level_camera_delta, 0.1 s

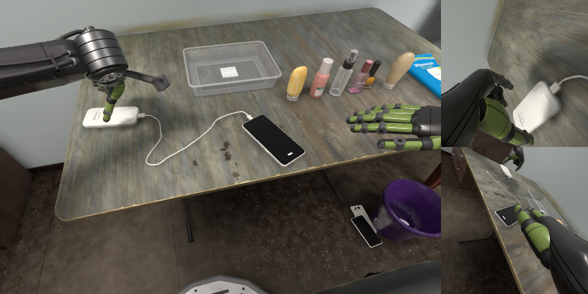R 327 367 259, -22 97 7, -84 -22 49, 30, tips 56 104 74, 26 143 97, 4 153 102, -18 145 98, -40 122 85. L -267 391 447, -44 90 -3, 5 0 -100, 59, tips 15 3 125, 15 -97 126, 6 -44 74, -10 -40 66, -21 -39 59. Camera 1191, 0 79 62, 100 0 0

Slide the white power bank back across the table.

R500500500500500500501t501500500i500500500m499500500r500500500l500500500 L501500500500500500499t500499500i500500500m500500500r500500500l500500500
